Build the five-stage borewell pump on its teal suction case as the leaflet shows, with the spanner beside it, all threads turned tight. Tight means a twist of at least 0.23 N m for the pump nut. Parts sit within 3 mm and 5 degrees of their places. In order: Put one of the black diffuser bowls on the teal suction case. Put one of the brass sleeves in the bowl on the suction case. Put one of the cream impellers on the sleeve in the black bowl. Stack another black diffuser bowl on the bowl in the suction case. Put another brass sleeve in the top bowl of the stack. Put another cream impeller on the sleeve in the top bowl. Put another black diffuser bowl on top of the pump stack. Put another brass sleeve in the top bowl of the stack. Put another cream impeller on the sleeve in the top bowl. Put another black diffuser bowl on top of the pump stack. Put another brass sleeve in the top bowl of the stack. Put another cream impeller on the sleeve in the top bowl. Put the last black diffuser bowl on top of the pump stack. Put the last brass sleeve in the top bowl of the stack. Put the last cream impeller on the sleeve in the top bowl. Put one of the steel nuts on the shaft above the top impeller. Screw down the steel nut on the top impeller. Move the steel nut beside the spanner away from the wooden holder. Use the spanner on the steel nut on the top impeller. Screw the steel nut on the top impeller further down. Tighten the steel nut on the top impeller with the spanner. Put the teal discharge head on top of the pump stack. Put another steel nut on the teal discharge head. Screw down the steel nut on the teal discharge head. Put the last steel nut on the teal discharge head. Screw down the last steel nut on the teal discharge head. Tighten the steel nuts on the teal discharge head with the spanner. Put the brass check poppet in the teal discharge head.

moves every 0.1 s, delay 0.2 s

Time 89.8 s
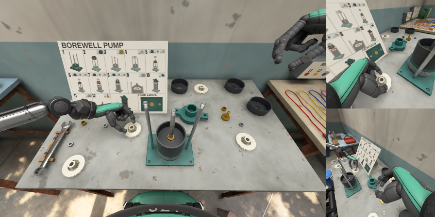C551 R575540318456584469442500582016t515531624i524562625m507562626r490540566l478540559e629536240 L468606314547584473450500414020t515478624i516428626m506457574r490460566l478461559e377546246 E500545

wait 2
L500500500
L500502500
L500504501
L500505501
L500506501
L501506501
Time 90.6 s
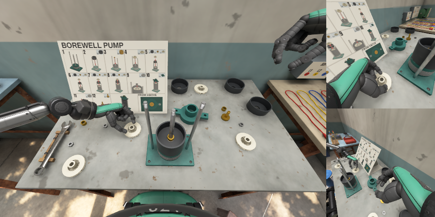C551 R575540318456584469442500582016t515531624i524562625m507562626r490540566l478540559e629536240 L468607315547584473450500414020t515478624i516428626m506457574r490460566l478461559e377547246 E500545

L501505501
L501504501
L501505501
L502505501
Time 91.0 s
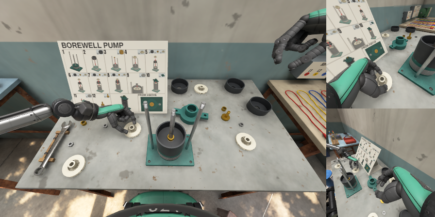C551 R575540318456584469442500582016t515531624i524562625m507562626r490540566l478540559e629536240 L468609315547584473450500414020t515478624i516428626m506457574r490460566l478461559e378548247 E500545

L502505502
L501504502
L501505502
L502505501
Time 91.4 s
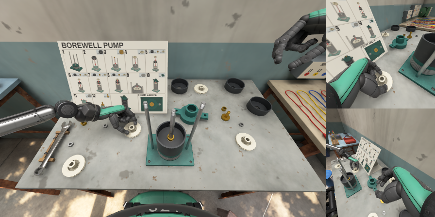C551 R575540318456584469442500582016t515531624i524562625m507562626r490540566l478540559e629536240 L468611316547584473450500414020t515478624i516428626m506457574r490460566l478461559e378549248 E500545

L500500499i499500500
Lt498499500
hold
hold
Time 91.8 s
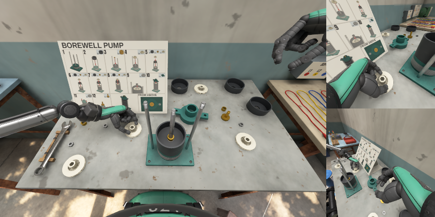C551 R575540318456584469442500582016t515531624i524562625m507562626r490540566l478540559e629536241 L469612316547584473450500414020t516478624i515429625m506457574r490460566l478461559e379550248 E500545

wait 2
Lt499498500i499503500
Lt500495500i500505500
L500500500i500506500
Lt500495500i500506500
Lt499496500i500506500
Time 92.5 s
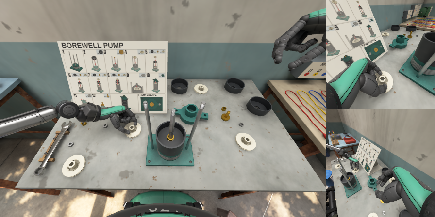C551 R575540318456584469442500582016t515531624i524562625m507562626r490540566l478540559e629536240 L469611316547584473450500414015t516474624i515432626m506457574r490460566l478461559e379550248 E500545

Lt499496500i500506500
Lt500496500i501507500
Lt500499500i500503499
Lt500492498i501509497m500500499r500500499
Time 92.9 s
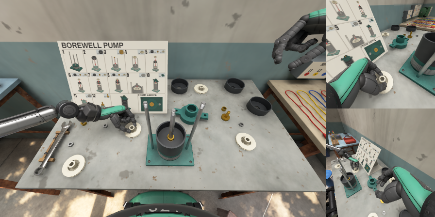C551 R575540318456584469442500582016t515531624i524562625m507562626r490540566l478540559e629536240 L469611316547584473450500414009t515471625i515437626m506457574r490460566l478461559e379550248 E500545

Lt501484495i502516494m500500497r500500497l501500497
Lt500487496i502512496
Lt500491497i502509497m500500497r500500497
Lm500500497r500500497l501500498
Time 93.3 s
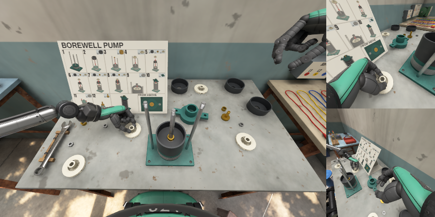C551 R575540318456584469442500582016t515531624i524562625m507562626r490540566l478540559e629536240 L469612316547584473450500414007t516470624i515439625m506457573r490460564l479461558e379550248 E500545

Lm500500497r500500497l501500498
Lm500500497r500500497l500500498
L500498500m500500497r500500497l500500498
L501491501500500501500
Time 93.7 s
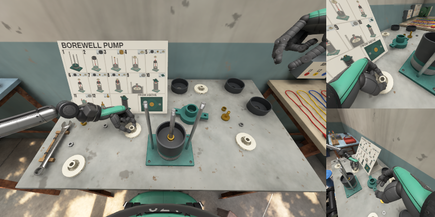C551 R575540318456584469442500582016t515531624i524562625m507562626r490540566l478540559e629536240 L469612316547584473450500414007t516470624i516439625m506456569r490460560l479461554e379550248 E500545

L502481501m500500497r500499498l500499498
L508469503500502501500
L514460505501504501500m500500497r499499498
L519452508501506501500
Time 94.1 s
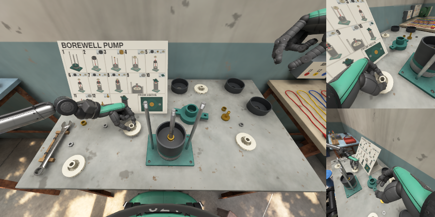C551 R575540318456584469442500582016t515531624i524562625m507562626r490540566l478540559e629536240 L470605316546584473449500414007t516470624i516439625m506456565r491459558l479460552e378548249 E500545

L521448509501507502500m500499498r500499499l500499499
L522445509501507502500t500488497i501510497r500498499
L522445508501507502500t500489497
L522445507501508501500t500487496i501511496e515493531
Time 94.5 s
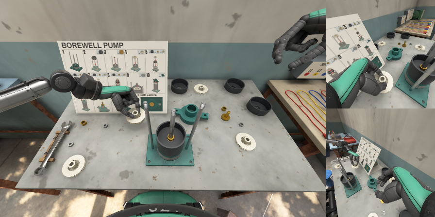C551 R575540318456584469442500582016t515531624i524562625m507562626r490540566l478540559e629536240 L477587319542586470443500418008t516470624i516439625m506456563r490458556l478459551e380548254 E500545

L523446505502509501500t501491498i501508498e518490533
L525447502501510501500e520489534
L527449497500511501500
L528454488499514500500t500491498i501509497
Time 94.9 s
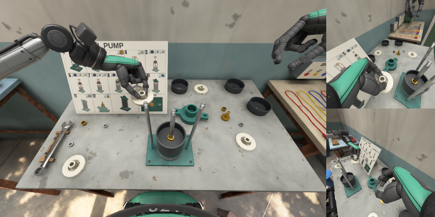C551 R575540318456584469442500582016t515531624i524562625m507562626r490540566l478540559e629536240 L486565321537587468434500425008t516470624i516439625m506455563r490457556l478459551e386546267 E500545

L529461479498517498500
L529472472497519497500
L527483469497519498500
L524494467498519498500
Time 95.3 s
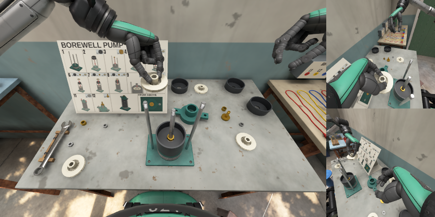C551 R575540318456584469442500582016t515531624i524562625m507562626r490540566l478540559e629536240 L497547315529586459419499441008t516470624i515439625m506455563r490457556l478459551e396542280 E500545

L520501468498519498500
L514505473498514499500
L508506480498507499500
L503505487499502500500e498500498
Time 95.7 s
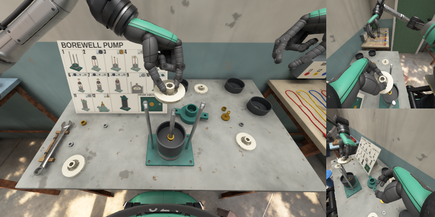C551 R575540318456584469442500582016t515531624i524562625m507562626r490540566l478540559e629536240 L506546301518584449406500466008t516470624i515439625m506455563r490457556l478459551e406543287 E500545

L501503493
L500501496
hold
hold
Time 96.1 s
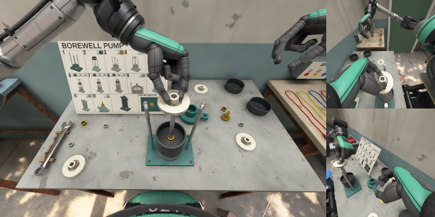C551 R575540318456584469442500582016t515531624i524562625m507562626r490540566l478540559e629536240 L507547297517584449405500468008t516470624i515439625m506455563r490457556l478459551e405544287 E500545

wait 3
L500500499500501500500
L500502497500502500500
L501503496500503500500
L501504496500503500500
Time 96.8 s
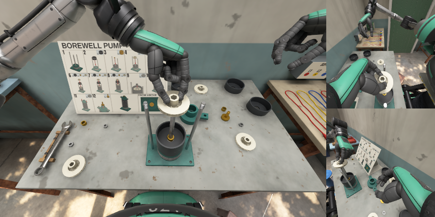C551 R575540318456584469442500582016t515531624i524562625m507562626r490540566l478540559e629536240 L507548297517584448405499468008t516470624i515439625m506455563r490457556l478459551e405544287 E500545

L501504496
L501504497500501500500
L500504498500501500500
L500505499
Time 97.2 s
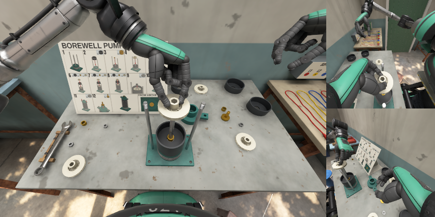C551 R575540318456584469442500582016t515531624i524562625m507562626r490540566l478540559e629536240 L508549295515584448404499471008t516470624i515439625m506455563r490457556l478459551e406545287 E500545

L500506500
L500506500
L500505500t499490497
L500505500
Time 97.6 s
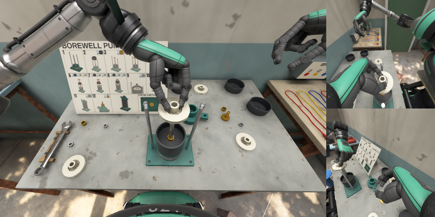C551 R575540318456584469442500582016t515531624i524562625m507562626r490540566l478540559e629536240 L508552295515584448404499472008t516470624i515439625m506455563r490457556l478459551e406546287 E500545

L500505500
L499505500
L499504500
hold
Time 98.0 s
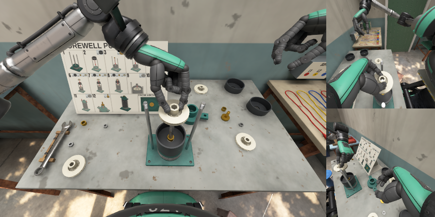C551 R575540318456584469442500582016t515531624i524562625m507562626r490540566l478540559e629536240 L508554295515584448404499472008t515470624i515439625m506455563r490457556l478459551e405547286 E500545

hold
hold
L500508499
L500517499
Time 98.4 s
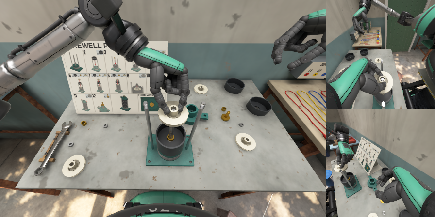C551 R575540318456584469442500582016t515531624i524562625m507562626r490540566l478540559e629536240 L508555295515584448404499472008t515470624i515439625m506455563r490457556l478459551e405548286 E500545

L500526499
L500531500
L500533500
L500533500
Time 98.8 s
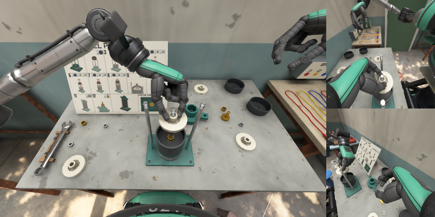C551 R575540318456584469442500582016t515531624i524562625m507562626r490540566l478540559e629536240 L508564295515584448404499472008t515469624i515439625m506455563r490457556l478459551e404552284 E500545

L500533499e495510493
L500533499
L499528500
L499520500
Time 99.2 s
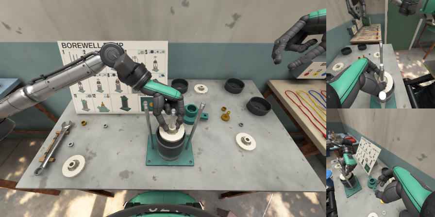C551 R575540318456584469442500582016t515531624i524562625m507562626r490540566l478540559e629536240 L508578295515584447404499472008t515469624i515439625m506455563r490457556l478459551e403556281 E500545

L500511500
hold
hold
hold
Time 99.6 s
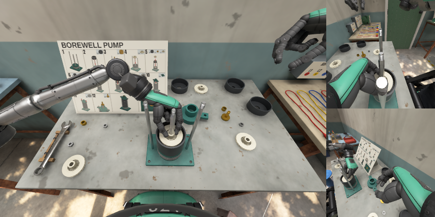C551 R575540318456584469442500582016t515531624i524562625m507562626r490540566l478540559e629536240 L508584295515584448404499472008t515469624i515438625m506455563r490457556l478459551e402559279 E500545

Lt501495499i501504499
Lt500501500i500501500
Li500499500
Lt500501500i500499500
Lt500502500i500498500
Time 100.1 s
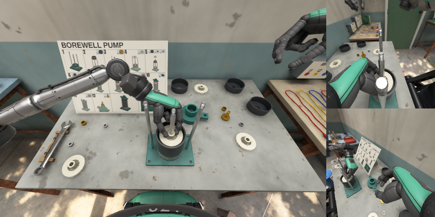C551 R575540318456584469442500582016t515531624i524562625m507562626r490540566l478540559e629536240 L508583295515584448404499472009t515471624i515437626m506455563r490457556l478459551e402559279 E500545

Lt500503500i500497500
Lt500503500i500495500m500501504r500500503l500500502
Lt500502500r500501504l500501503
Lm500502507r500503505l501502506
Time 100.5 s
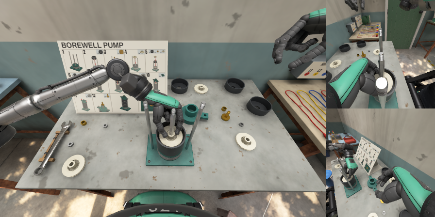C551 R575540318456584469442500582016t515531624i524562625m507562626r490540566l478540559e629536240 L508583295515584448404499472013t515473624i515435626m506455563r490457556l478459551e402559279 E500545

Lt500501500m500500506r500502505
Lm500500505r500500504l500500503
Lm500499504r500499503l500500502
Lr500500502l500500502
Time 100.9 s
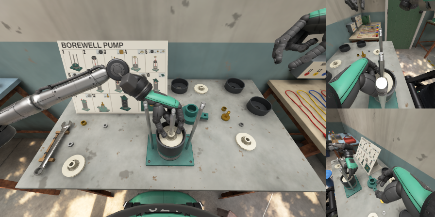C551 R575540318456584469442500582016t515531624i524562625m507562626r490540566l478540559e629536240 L508583295515584448404499472016t515475624i516431626m506457571r490460563l479461557e402559279 E500545

hold
Lm500500501r500501501
R502504502t500495500i500505501m500505500 L500495500
R506511506 L499486501r500500501
R512522513500501500500i500504500 L497477507
R518533519500502500500 L493471517
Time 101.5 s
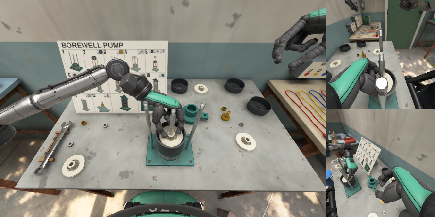C551 R575540318456584469442500582018t515530624i524563625m507563626r490540566l478540559e629536240 L508583295515584448404499472016t515475624i516431626m506457574r490460566l478460559e402559280 E500545

R523540524500502500500 L483472525499498499500
R525544525500502500500 L469477528497494498500
R524545526 L456481527495491498500
R523545525500502499500 L450482525494490498500e475487480
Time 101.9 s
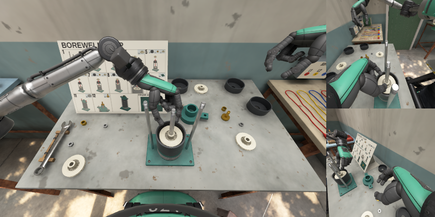C551 R582552325455584469444500583026t515526624i524567625m507567626r490540566l478540559e629539242 L504572301516584448404500471016t515475624i516431626m506457574r490460566l478460559e402555281 E500545

R524544525 L449480521496490499500
R525544526500502499500 L449477516498488500500
R525545526501502500500 L449475510499487501500
R525545526501502500500 L450473506501486501500
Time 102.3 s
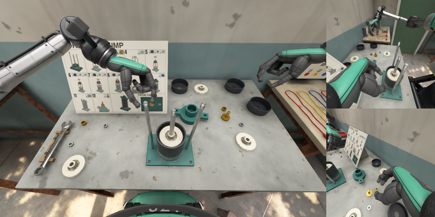C551 R593573337454584470446500584026t515526624i524567625m507567626r490540566l478540559e624551252 L483563312526580446410500457016t515475624i516431626m506457574r490460566l478460559e390549271 E500545

R524543525501502499500 L449471504502485502500
R522540524500502499500 L449471502502485502500
R518533519 L449472502502485502500
R512523514 L448475503502485502500
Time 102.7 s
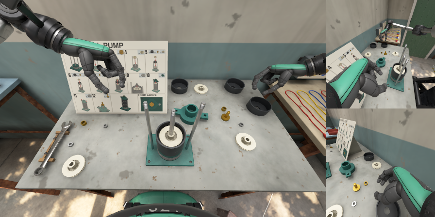C551 R602589346453584472448500585026t515526624i524567625m507567626r490540566l478540559e618556260 L465554314535581452419500441016t515475624i516431626m506457574r490460566l478460559e382543260 E500545

R508513509501501499500 L448478505502486502500
R505506505 L449483506501488502500
R503503502 L456488506501490501500
R501501502 L467493505500493501500
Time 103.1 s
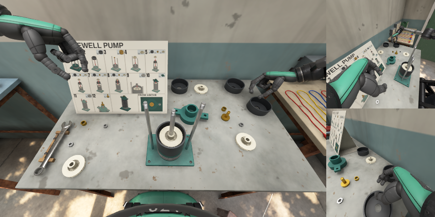C551 R608600352453584472449500586026t515526624i524567625m507567626r490540566l478540559e611557270 L445543316542583463434500425016t515475624i516431626m506457574r490460566l478460559e376535245 E500545

L480497504500496501500
L491499503
L498500501
hold
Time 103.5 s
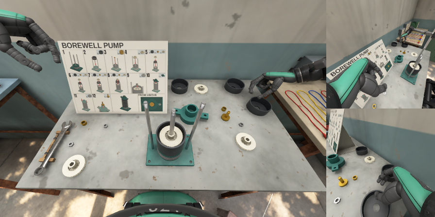C551 R608601353453584473449500586026t515526624i524567625m507567626r490540566l478540559e611556272 L430540318545584469443500418016t515475624i516431626m506457574r490460566l478460559e374532240 E500545

hold
hold
hold
hold
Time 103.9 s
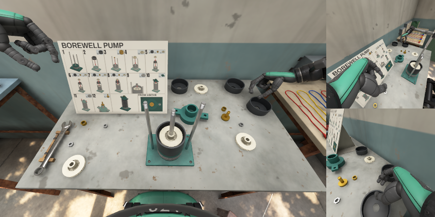C551 R608601353453584473449500586026t515526624i524567625m507567626r490540566l478540559e611556272 L430540318544584469442500418016t515475624i516431626m506457574r490460566l478460559e374532240 E500545

hold
R501508500t501502500m500499500
R501515500500501500500t501512497i499495499m499494498r500500499l501500499 L500500500
R501519501t500502500i500498500m500497500r500500501l501499500
R501518501t501507498i499496499m500496498r500500499
R500517500t502522491i498489496m500489495r500501498l500500498
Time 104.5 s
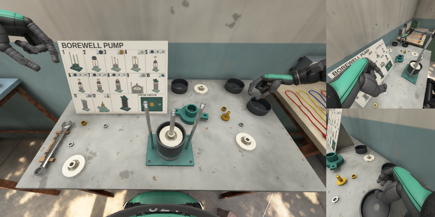C551 R609605353453584473450500587016t515533623i524565625m506564625r490540565l479539559e610557272 L430540318544584469442500418016t515475624i516431626m506457574r490460566l478460559e374532240 E500545

R500514500t500500501i500497501m500496501r500500501l500500501
R500508500t499494504i501501502r500500501l500500501
Rt500500501i500501500m500499500l500500501
Rt504531484i498484493m499484491r500500497l500501498
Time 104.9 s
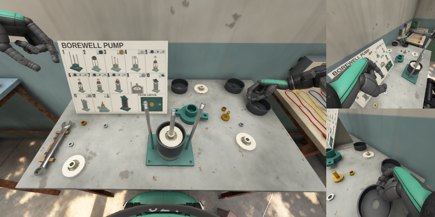C551 R609611353453584473450500587004t516540622i523559625m506558624r490540566l479539559e607558275 L430540318544584469442500418016t515475624i516431626m506457574r490460566l478460559e374532240 E500545

Rt508548466i496474487m498475484l501500497
Rt508542467i496477488m497475485r500500497l501500497
Rt507541469r500500497l501500498
R499498500i496477488r500500497l500500498
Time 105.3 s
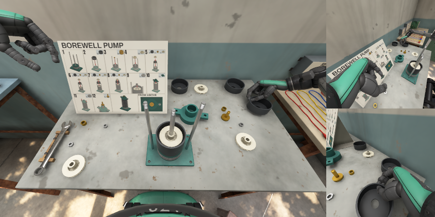C551 R609612353453584473450500587000t516545620i523556623m506555623r490540563l479539557e607558275 L430540318544584469442500418016t515475624i516431626m506457574r490460566l478460559e374532240 E500545

R498490500r500500497l500500498
R496480499r500500497l500500498
R489468498499500501500e516497483
R481460497i497476487r500501498l500501498
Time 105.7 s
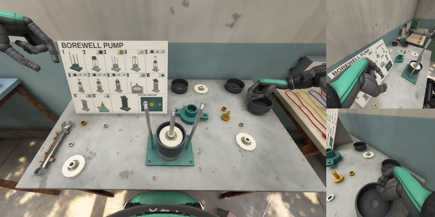C551 R608609353453584473450500587000t517545621i522556624m506554623r490540560l479539554e607558274 L430540318544584469442500418016t515475624i516431626m506457574r490460566l478460559e374532240 E500545

R475453497499499501500
R473449497
R472448497499499502500r499501499l500501499 L500500500
R471449497
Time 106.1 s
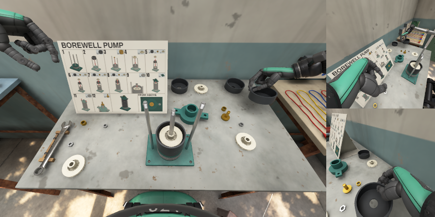C551 R599590352453583472450500586000t517545621i522556624m506554623r490541558l479540552e615556266 L430540318544584469442500418016t515475624i516431626m506457574r490460566l478460559e374532240 E500545

R471448497
R471448497500500502500t506540469r500501499l500501499
R471448496499499502500e501487505
R470449496499499502500
